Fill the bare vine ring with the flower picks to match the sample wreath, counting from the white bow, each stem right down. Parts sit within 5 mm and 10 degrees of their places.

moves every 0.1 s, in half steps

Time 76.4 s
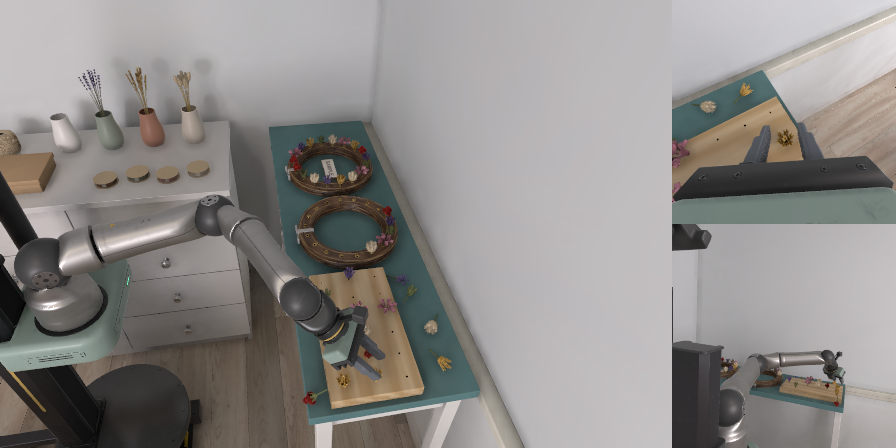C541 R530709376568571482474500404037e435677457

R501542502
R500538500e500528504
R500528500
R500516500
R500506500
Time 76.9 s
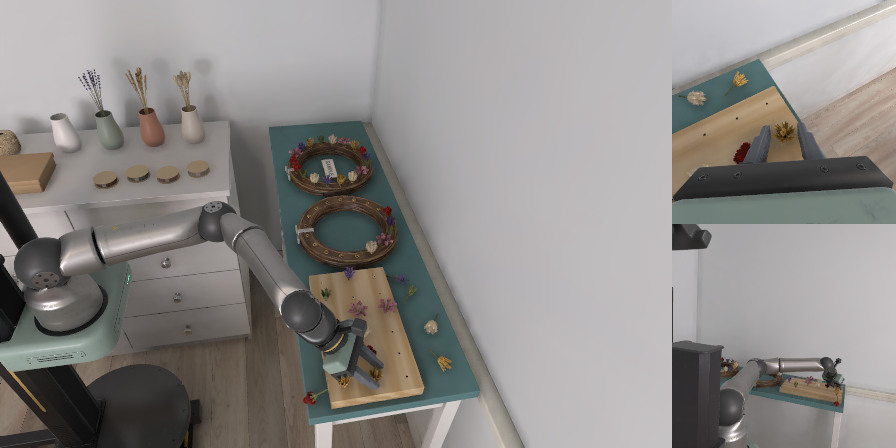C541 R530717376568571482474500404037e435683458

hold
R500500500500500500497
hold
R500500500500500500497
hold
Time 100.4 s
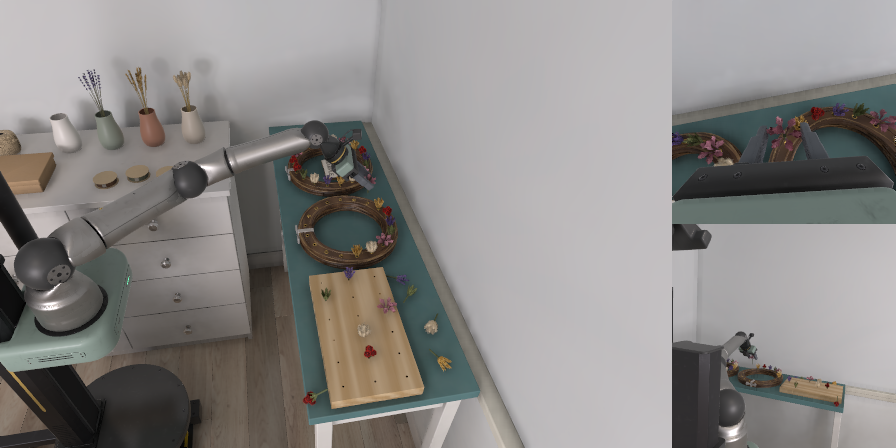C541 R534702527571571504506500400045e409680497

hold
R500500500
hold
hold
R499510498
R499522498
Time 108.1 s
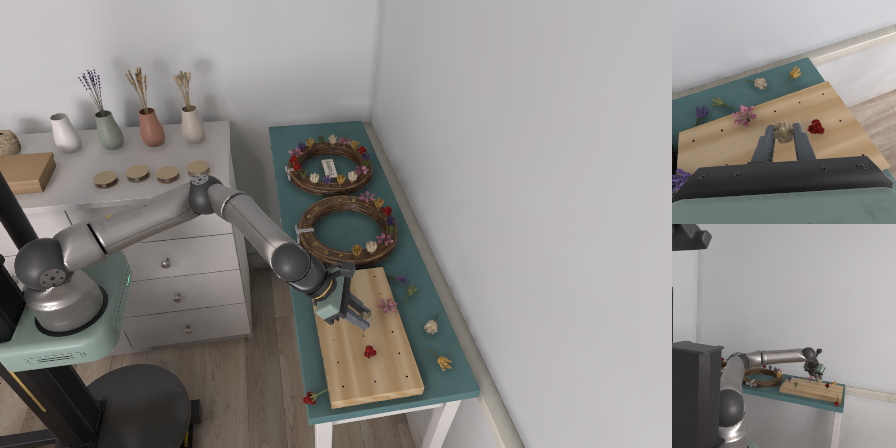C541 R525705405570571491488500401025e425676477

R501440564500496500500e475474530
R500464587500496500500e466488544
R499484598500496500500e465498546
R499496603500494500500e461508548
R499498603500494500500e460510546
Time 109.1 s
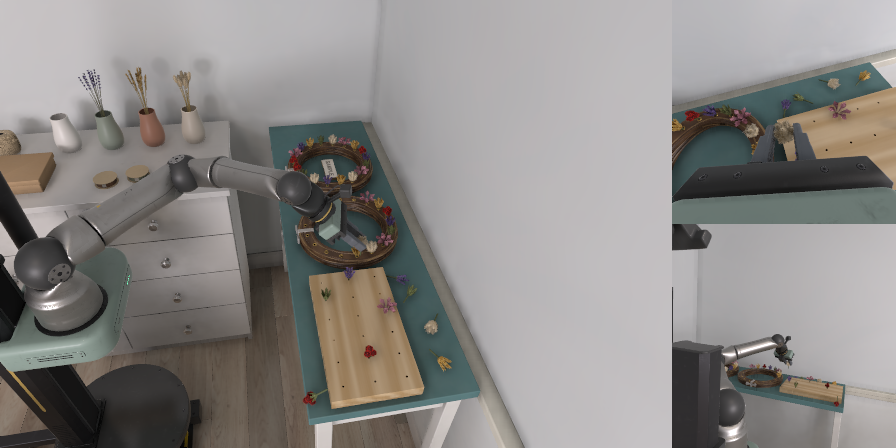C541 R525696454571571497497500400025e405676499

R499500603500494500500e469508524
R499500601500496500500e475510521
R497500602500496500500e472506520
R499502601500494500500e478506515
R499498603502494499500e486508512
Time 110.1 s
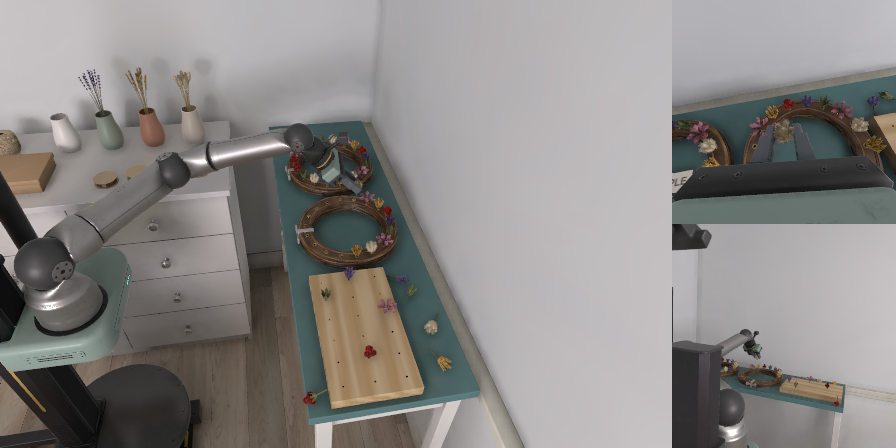C541 R524696515571571505507500400025e396680506

R499516588500496500500
R499520565
R500526540502498499500
R501520520502498499500
R499512507
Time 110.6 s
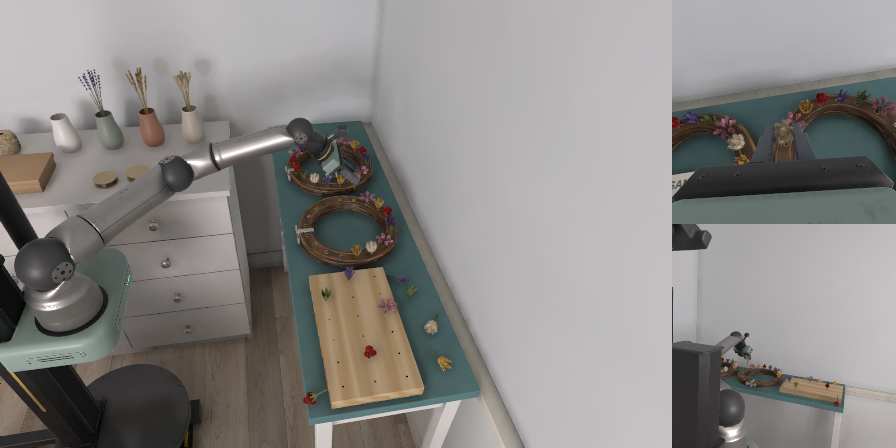C541 R524701530571571507509500400025e397682506

R500506500
hold
hold
R500512500
R500524500
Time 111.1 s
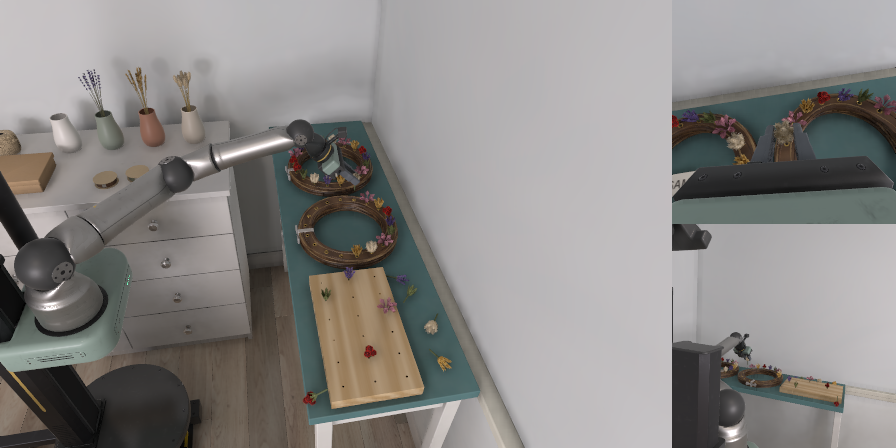C541 R524703530571571507510500400025e397683506

R500530500
R499532498
R498532501
R500530500
R500530500
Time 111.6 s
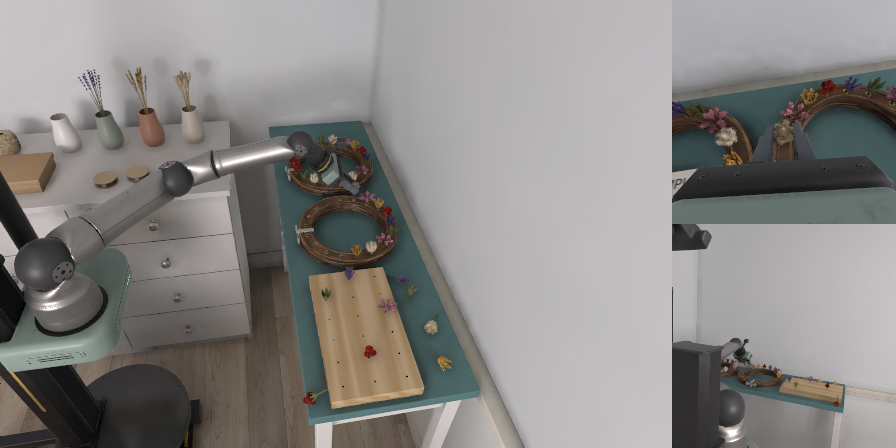C541 R524712530571570507510500400025e396688507

R500528500
R500524500
R500520500e502520499
R500512500e502512499
R500504500e500504500
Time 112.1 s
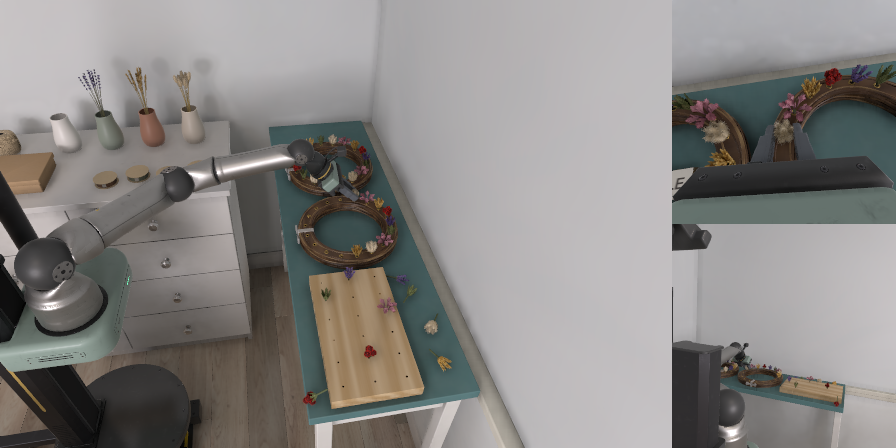C541 R524718530571571507510500400024e395692507

hold
hold
R500500500500500500505
hold
R500496500
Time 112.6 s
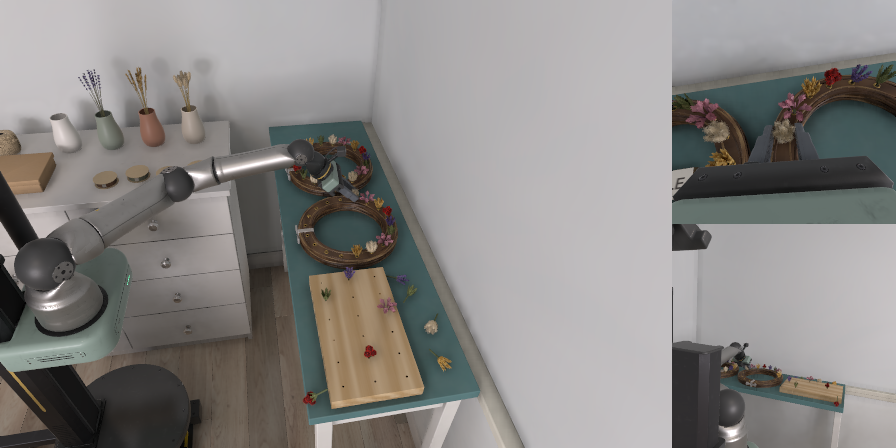C541 R524718530571570507510500400029e395692507

R500480500
R499460498
R498438487
R495426471500500500505
R488442439
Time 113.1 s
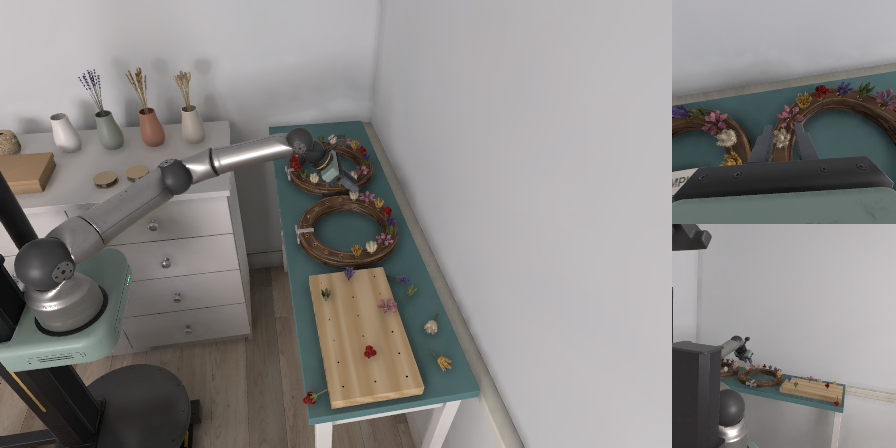C541 R524707528571570507510500400029e395685507

R482470413498502501500
R479488399e479496512
R478496397500502500500e485502510
R479500394500504500500e487500506
R478502397e495494503
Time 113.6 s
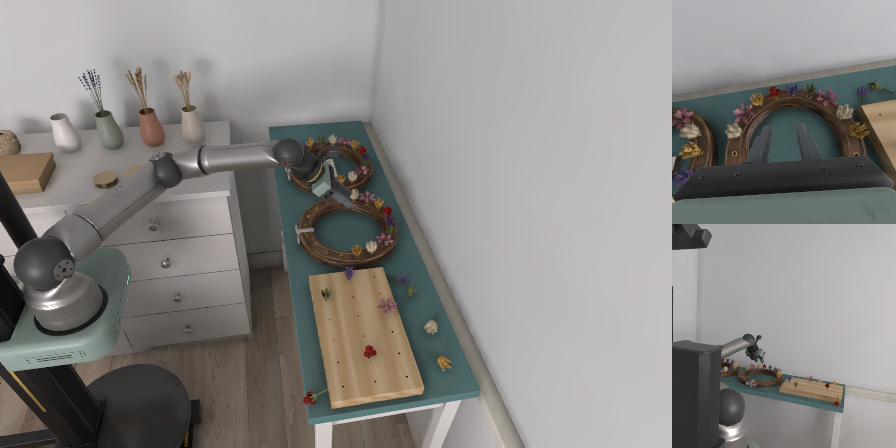C541 R518701500571570506508500400034e389682510

R478500397e504494498
R479498394500502500500e509492496
R479502394500504500500e510488493
R479502394e517488489
R480500396499502503500e524492486
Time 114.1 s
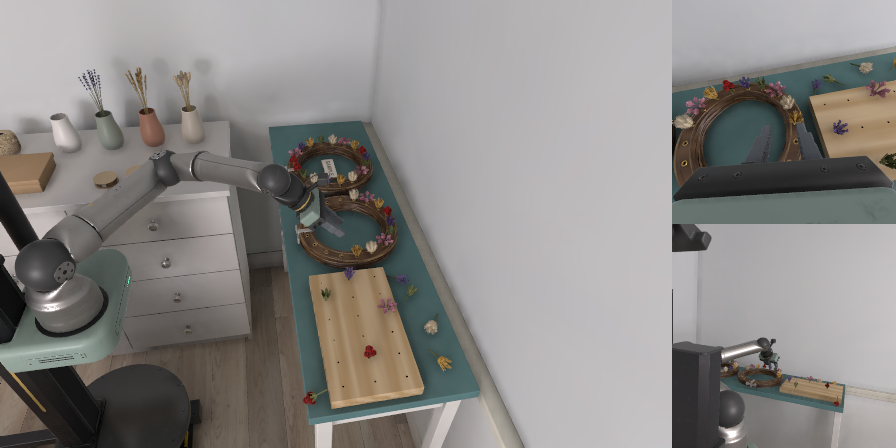C541 R511701471571570504506500400034e391680509

R480498396e528490484
R478502397500504500500e529488481
R477502395e533486477
R480506401e540490472
R483512406498502501500e538494472
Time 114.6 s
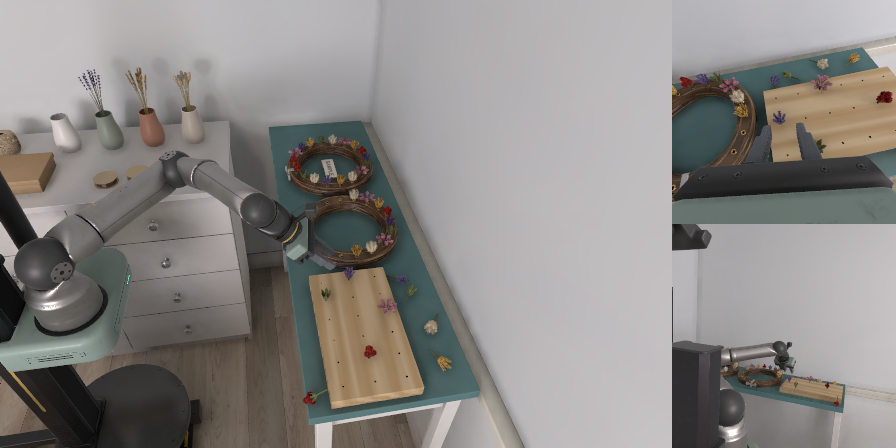C541 R505701442571570503504500400034e401677503

R486522427e532500475
R490526452e522512485
R495522476500502500500
R498514492
R500508500
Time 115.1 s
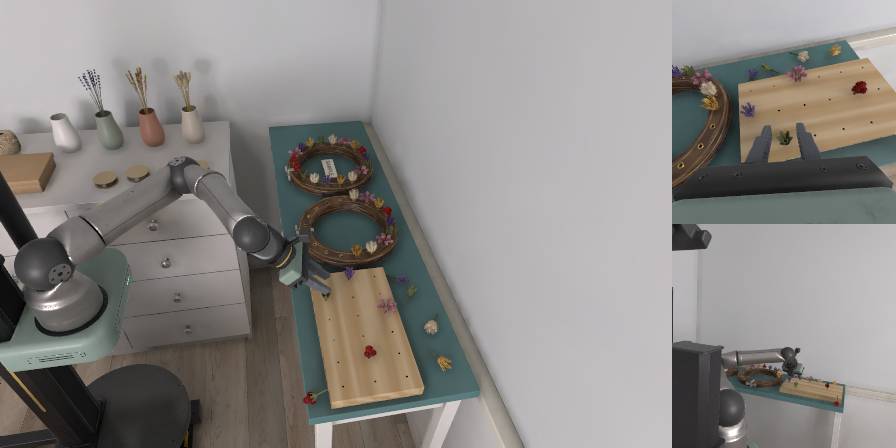C541 R503707430571570502503500400034e406678499

hold
hold
hold
R500520500
R500538500
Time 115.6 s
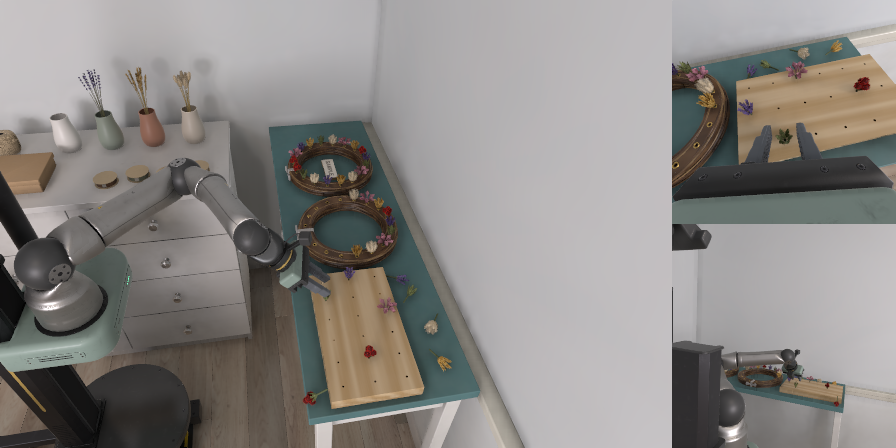C541 R503710430571571502502500400034e406679499

R500542500
R498538501
R498528501
R500516500
R500506500
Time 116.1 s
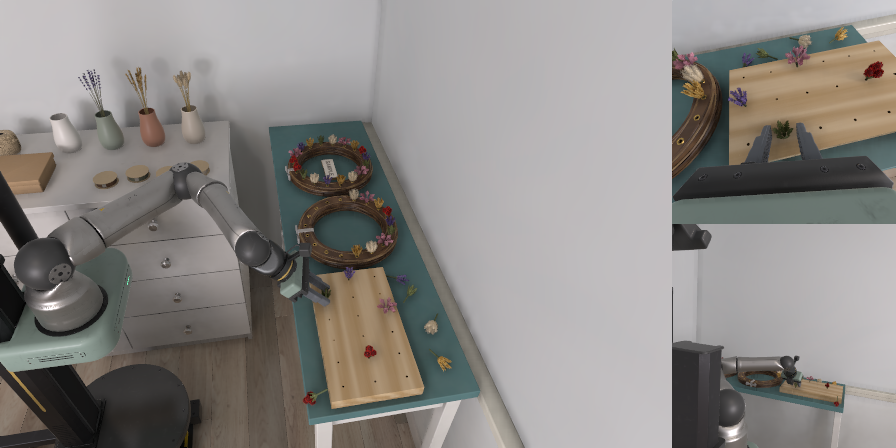C541 R503718430571571502502500400034e405684500

Re500506500
R500500500
R502500499500500500497
hold
R500500500500500500497
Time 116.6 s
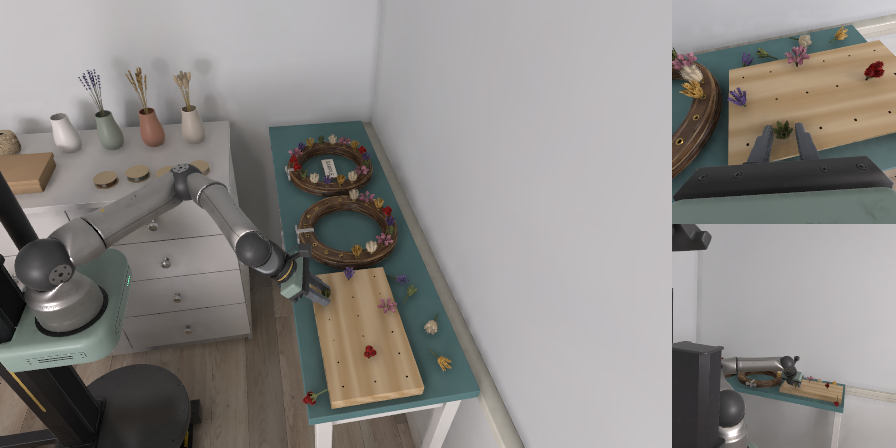C541 R503718430571571502502500400029e406684500

hold
R500500500500500500497
hold
R500500500500500500497
hold
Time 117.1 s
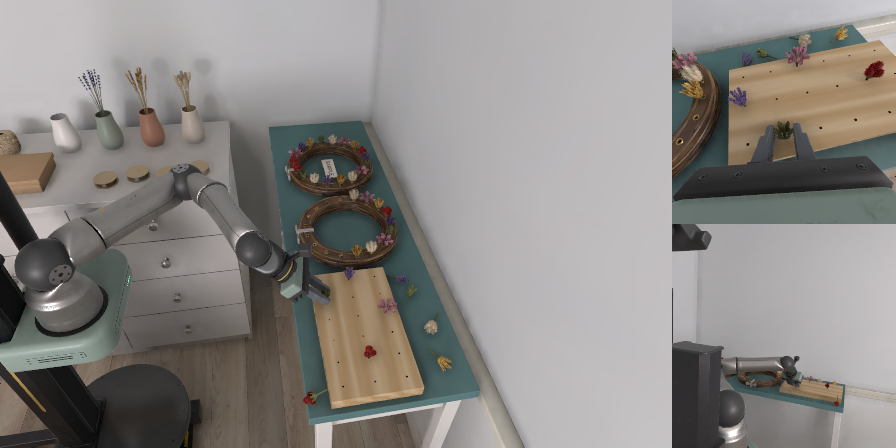C541 R503718430571571502503500400025e406684500

R500496500
R500480500
R500458500500500500497
R500432500e504464494
R500416509e498458496
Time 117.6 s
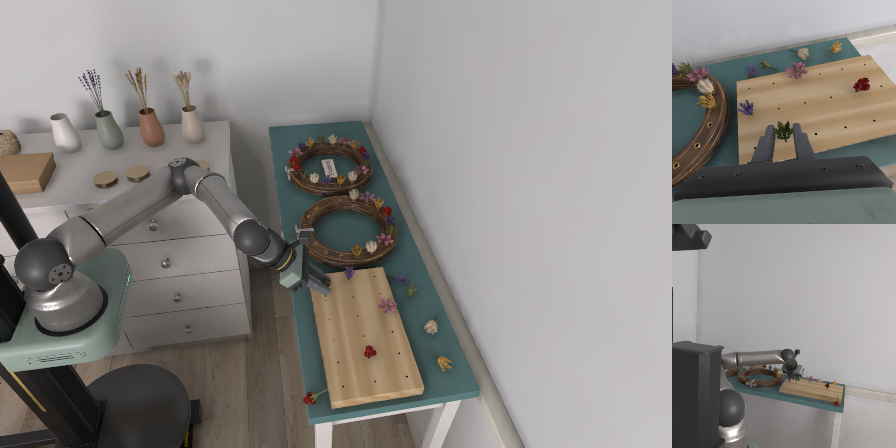C541 R503706430571571502502500400024e406679499

R502426541500494500500e484464508
R507446577500488500500e474474515
R510470598500484500500e465488524
R511486608500484500500e465498524
R512498610500484500500e465506524
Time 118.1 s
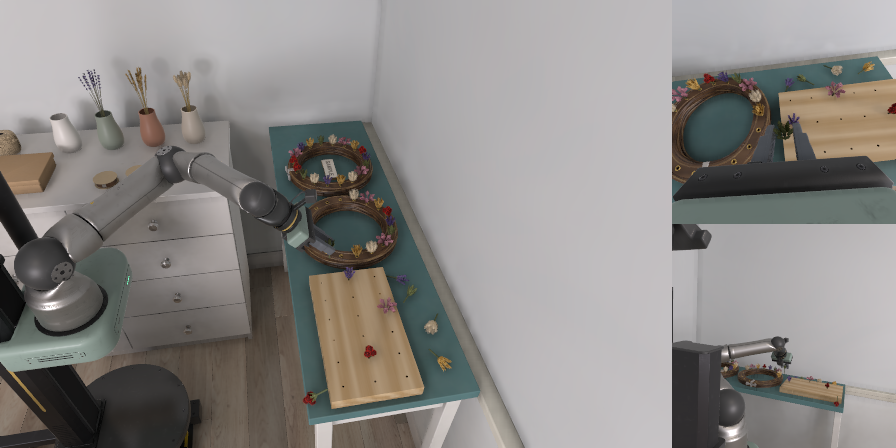C541 R505696454570571510515500401024e398673504

R512500610500482500500e468504520
R510500611500482500500e469506520
R509500609502484499500e473508518
R511502608502484499500e478506513
R511502608500482500500e478502511
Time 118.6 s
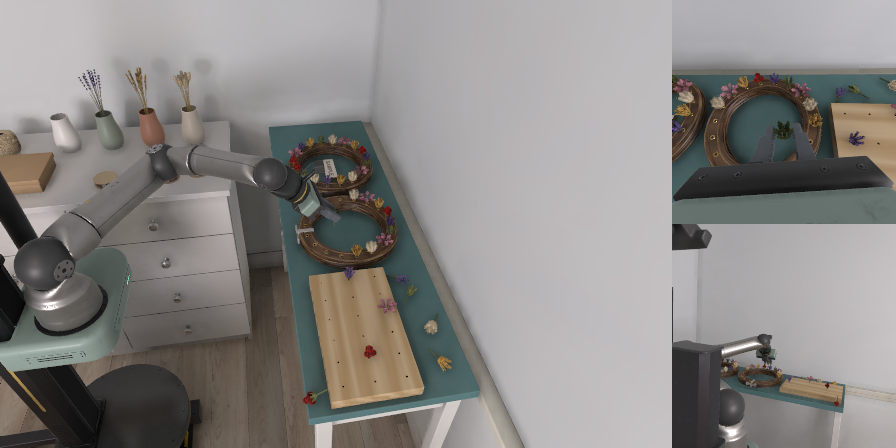C541 R508696485567571522531500405024e390675510

R510498611500482500500e484502508
R509498609500484500500e487500506
R510500611500484500500e493500504
R509500609502482499500e498502501
R511506604502482499500e504504498
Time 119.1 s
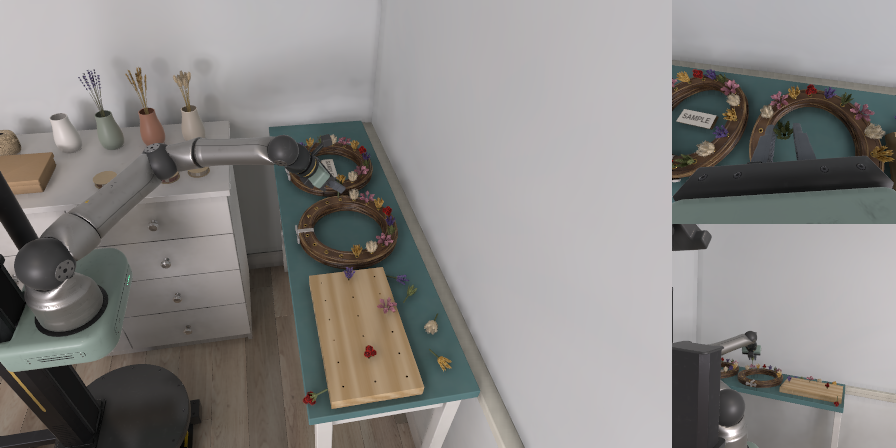C541 R511696516563571533546500411024e387676511

R509512596500484500500e505510497
R508520574500488500500
R505526551502492499500
R503522525
R500514509
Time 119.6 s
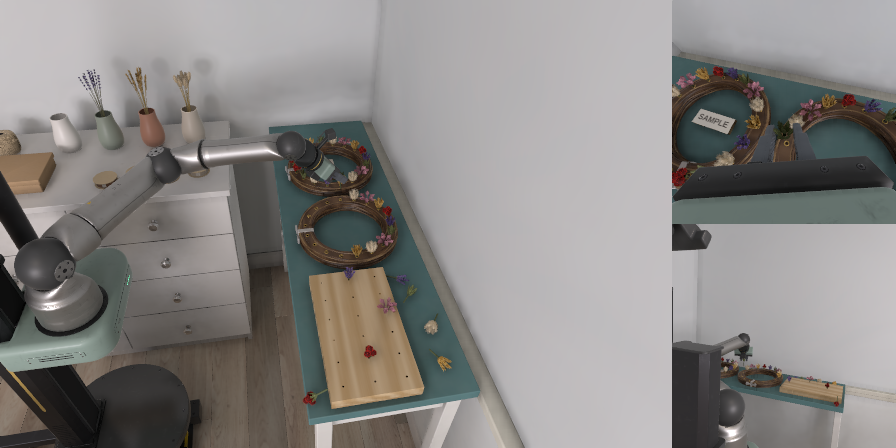C541 R513702531560571538553500415024e389678510

R501506502
R500504500
hold
hold
hold
R502510499
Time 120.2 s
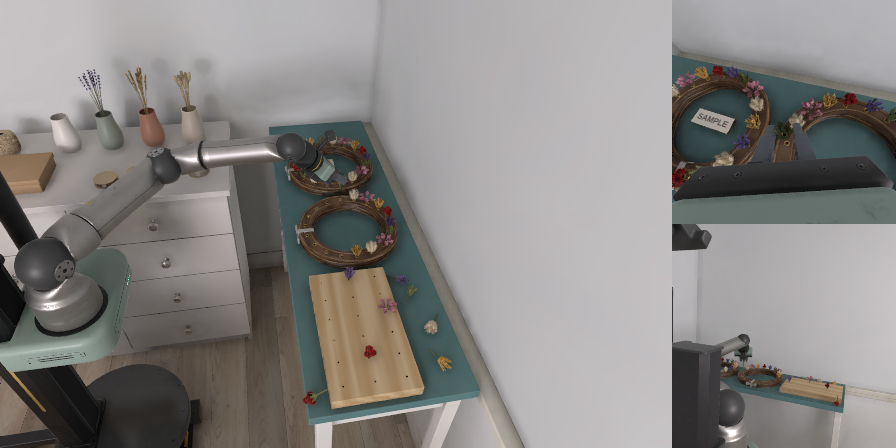C541 R513702531560571538553500415024e389679510

R502522499
R499530498
R499532498
R500534500
R500532500
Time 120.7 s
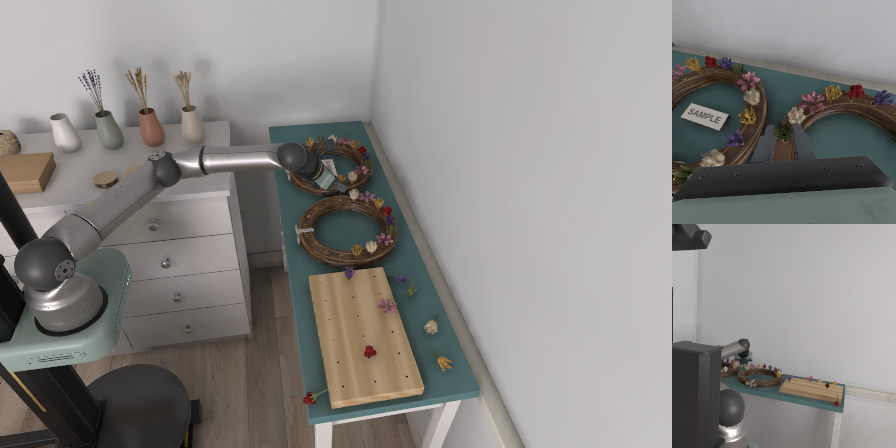C541 R513710531560571538553500415024e388683511

R500528500e496520502
R500528500e501524502
R500526500
R500520500
R500512500
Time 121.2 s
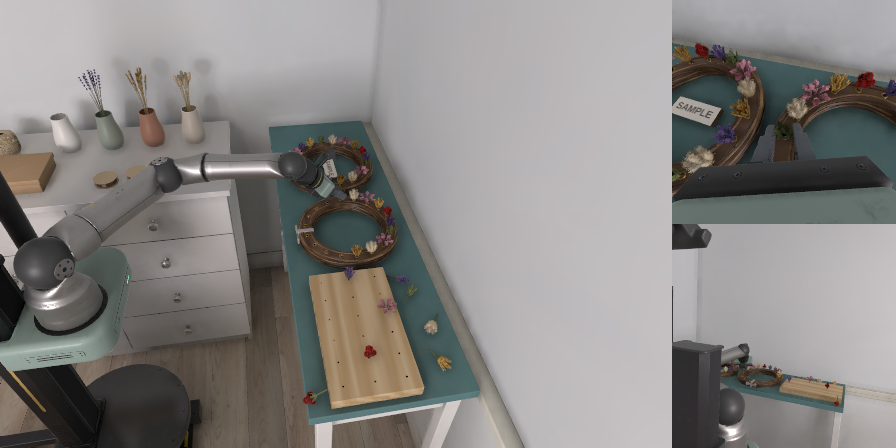C541 R513717531560571538553500415024e388687511

hold
hold
R500498500500500500505
hold
R500500500
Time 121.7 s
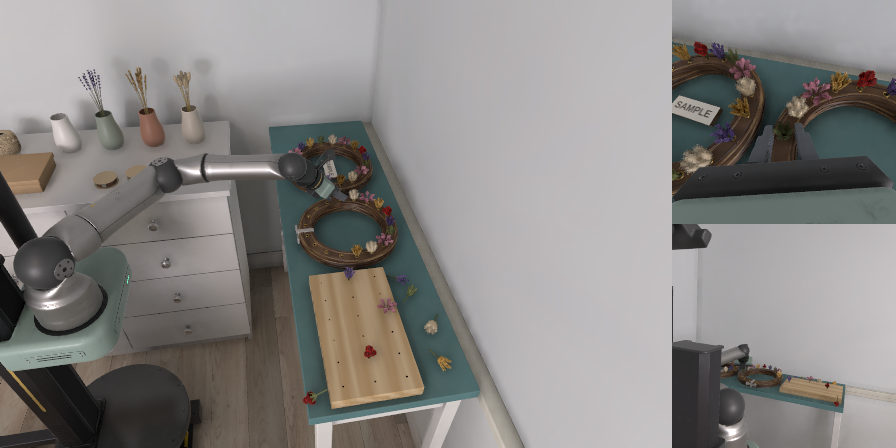C541 R513718531560571538553500415029e388687511

hold
R500498500
R500482500
R499462498
R500442491
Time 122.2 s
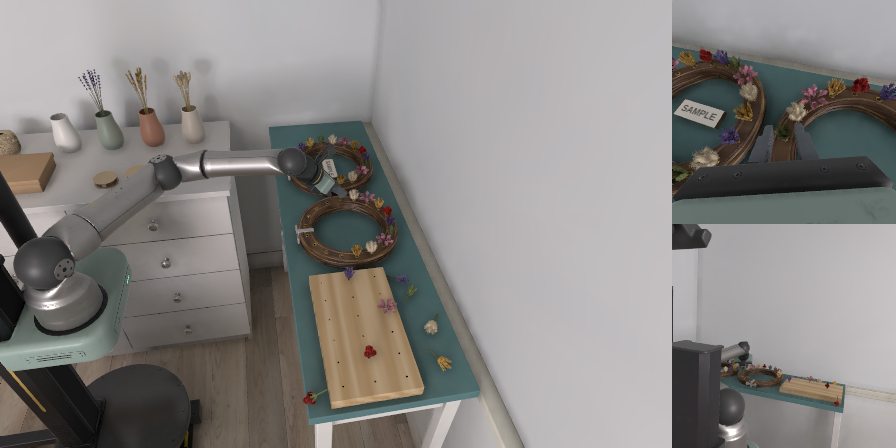C541 R513714530560571538553500415029e388685511

R502430481500502500507
R504442449500508500500e506472495
R504466418500514500500e503486496
R507484401500516500500e509496496
R505492397500514500500
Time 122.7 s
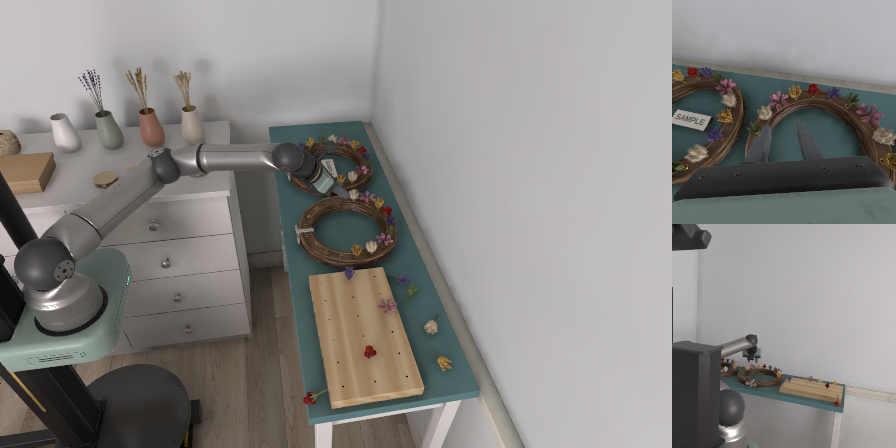C541 R514701511564570531544500410036e390679510

R507500396498516501500
R508500398498516501500
R506500399500514500500e521498488
R505502397500516500500e522502487
R508500398500516500500e528504484
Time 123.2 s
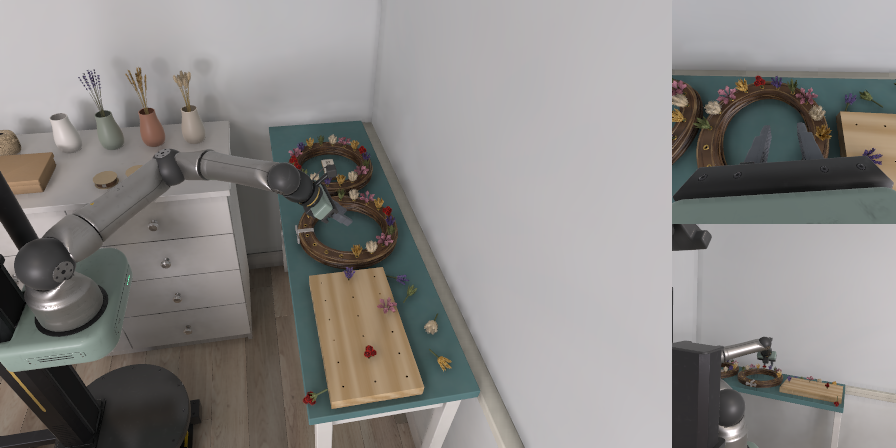C541 R516701482568571522530500405036e395678507

R508498398500516500500e531500480
R507502396500516500500e531496478
R506504399498516501500e531500478
R505508406498514501500e531502478
R504516418500512500500e528506480
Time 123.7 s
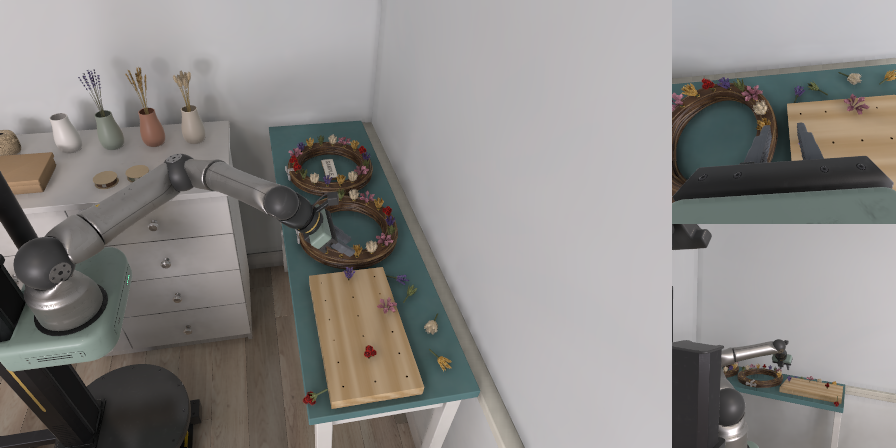C541 R517702457570571512518500402036e404677501

R504522440500510500500
R504524462500506500500
R500520482
R499512494
R500506500
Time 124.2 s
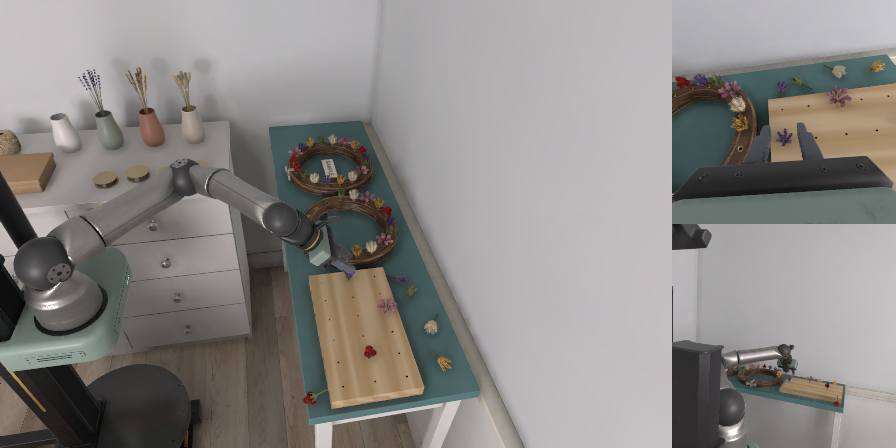C541 R518707447570571509513500401036e407679498

hold
hold
hold
R500518500
R498536501
R501542502
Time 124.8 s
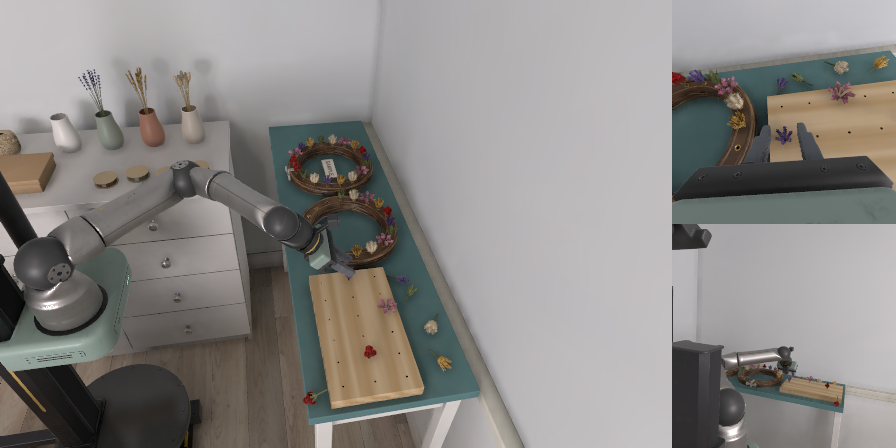C541 R518710447570571509513500401036e407681499

R500538500e497530504
R500528500e500524504
R500518500
hold
R500502500
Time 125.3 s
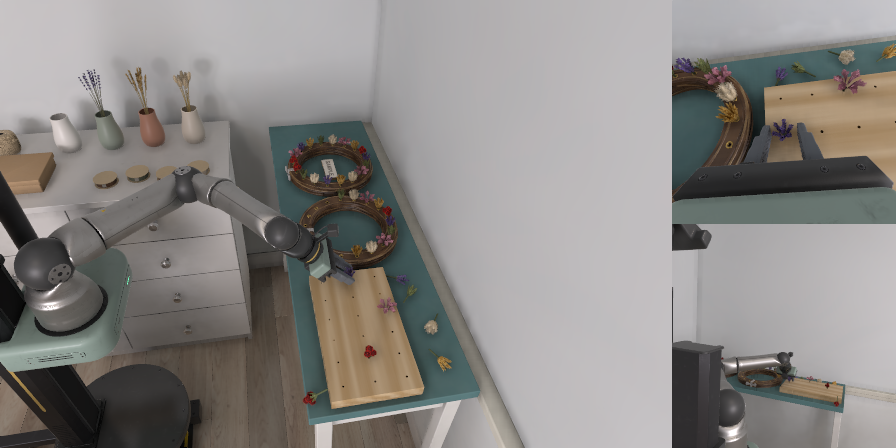C541 R518718448570571509513500401036e407686499

R500500500500500500497
hold
R500500500500500500497
hold
R500500500500500500497
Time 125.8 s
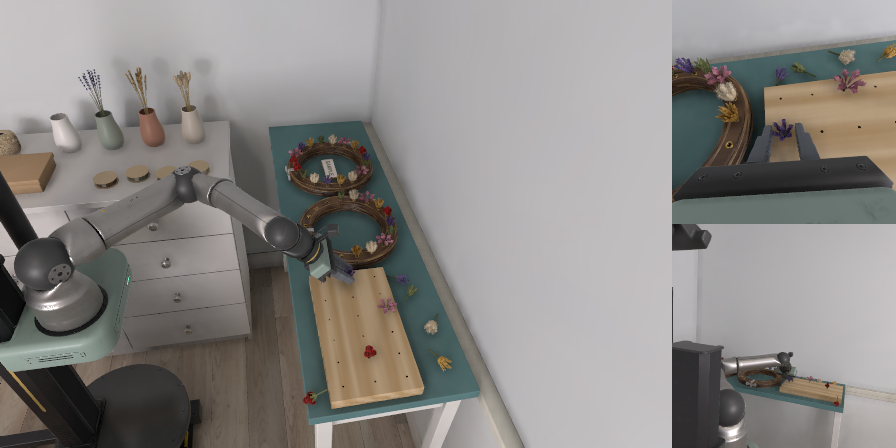C541 R518718448570571509513500401031e407686499

hold
R500500500500500500497
hold
R500500500500500500497
hold
R500496500
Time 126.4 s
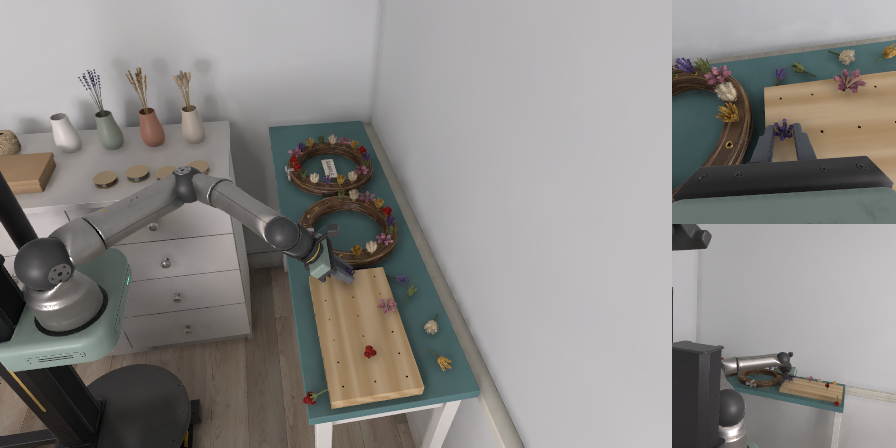C541 R518718448570571509513500401025e407686499

R500480500
R500458500
R498432501
R497416508e500456496
R487424537500494500500e481468512
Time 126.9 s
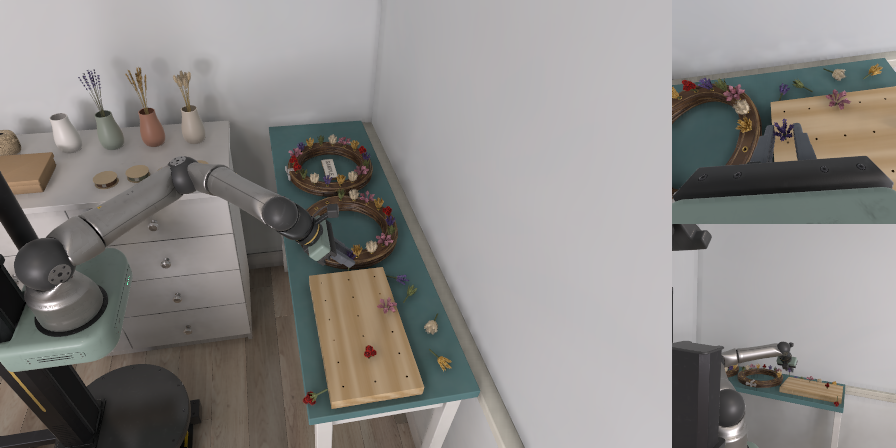C541 R517704448570571509513500401025e407678499

R477446571500488500500e467476523
R471468595500484500500e453482532
R468488603500482500500e448494535
R467498605500482500500e446504535
R467500605500482500500e447506533
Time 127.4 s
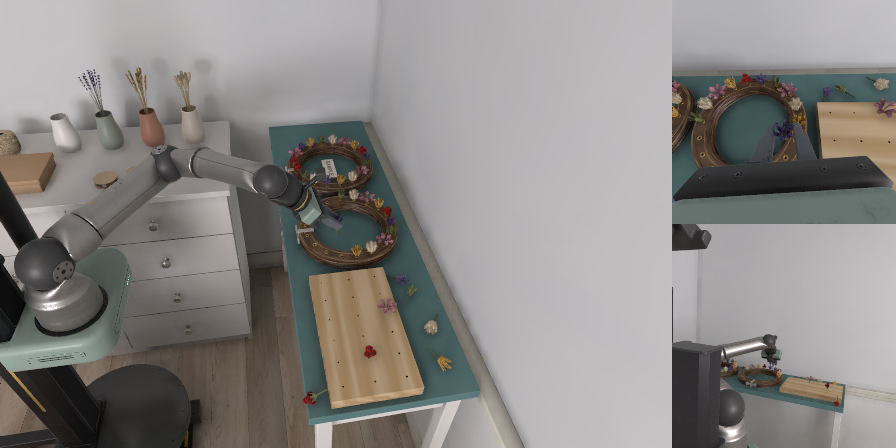C541 R508696476568571521529500404025e394675507

R467502605500482500500e449502527
R465502606500480500500e448502526
R465500606500480500500e455506522
R466500604500482500500e456506519
R468508598500482500500e457504517
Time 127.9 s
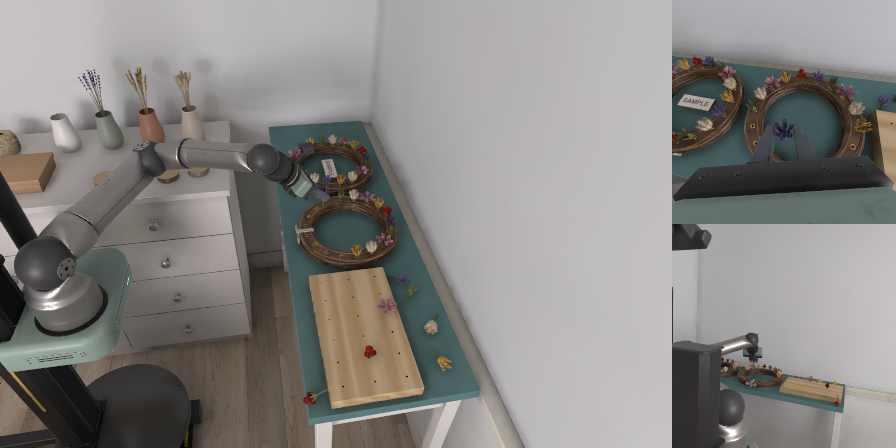C541 R499696506563571532546500411025e380676514

R470512593501484502500e462508514
R477520571501488502500
R485526547500492500500
R492522524
R496514511502498499500
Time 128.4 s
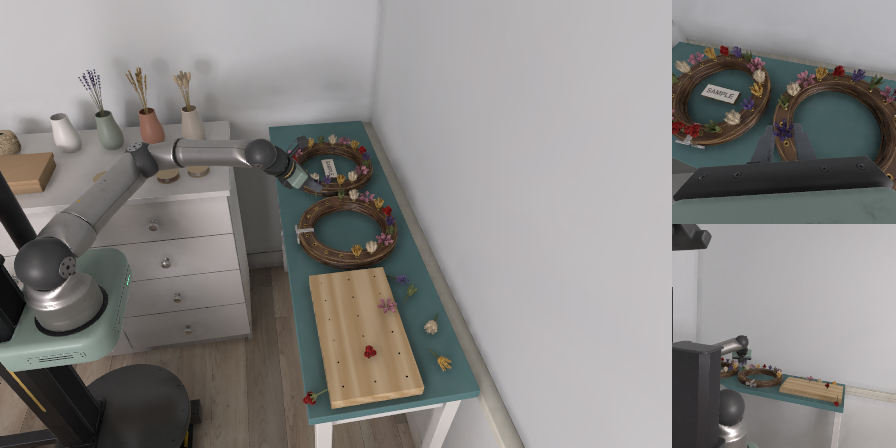C541 R494702520560571537553500415025e373679517

R500508500
hold
hold
hold
R500510500
R500522500
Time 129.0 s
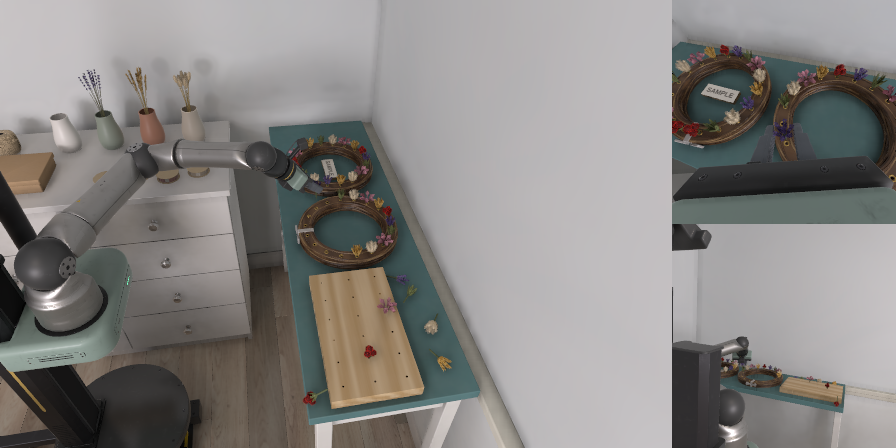C541 R494703520560570538553500415025e373680517

R500530500
R502534499e503526501
R500534500
R500530500
R500528500
